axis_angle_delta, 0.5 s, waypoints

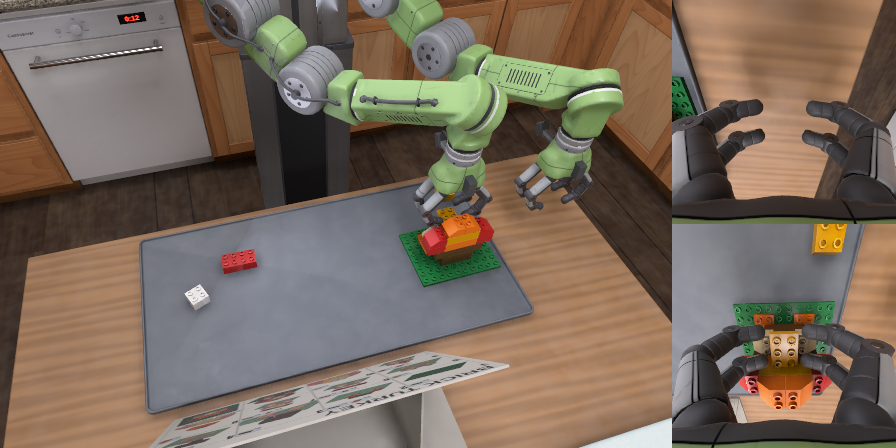R 459 202 77, 0 0 -100, -9 100 0, 36, tips 18 -26 131, 18 26 131, -18 26 131, -18 -26 130. L 443 421 54, 0 0 -100, -9 100 0, 42, tips 18 29 131, 18 -29 131, -18 -29 131, -18 29 130. Base. Camera 1042 -136 806, -63 13 -76, 20 98 0

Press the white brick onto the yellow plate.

right position: 0.3 -3.7 3.8; rotation: 0.01 -0.01 -1.00 5.3; gripper: 3.4; thumb: 0.0 0.1 0.0; index: 0.0 -0.1 0.0; middle: 0.0 -0.1 0.0; ring: 0.0 0.1 0.0
left position: 0.0 0.0 0.0; rotation: 1.00 -0.10 -0.01 0.1; gripper: 4.2; index: 0.0 0.0 0.0; middle: 0.0 0.0 0.0; ring: 0.0 0.0 0.0
base: 0.0 0.0 0.0
